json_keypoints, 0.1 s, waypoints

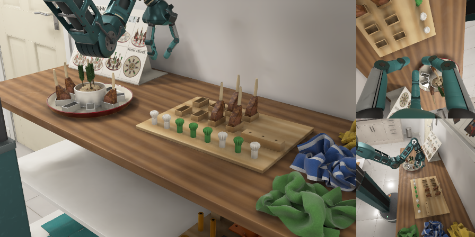R 525 76 1070, -7 -2 -100, -66 75 3, 31, tips 0 -24 153, 21 12 153, -21 12 153. Base. Camera -402 -833 1415, 68 61 -40, 66 -75 -1
{"arm": {"points": [533.6, 79.0, 1189.5, 541.8, 56.9, 1069.0, 507.7, 95.5, 1070.6], "thumb": [0.0, -23.9, 152.6], "index": [21.0, 12.1, 152.7], "middle": [-20.8, 12.0, 152.7]}, "base": [0.0, 0.0, 0.000]}

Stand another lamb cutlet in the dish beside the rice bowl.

{"arm": {"points": [574.2, -33.3, 1192.3, 575.6, -58.9, 1072.3, 559.3, -10.2, 1072.7], "thumb": [0.0, -24.0, 152.6], "index": [20.4, 12.1, 152.7], "middle": [-20.1, 11.9, 152.6]}, "base": [0.2, 0.0, -0.001]}
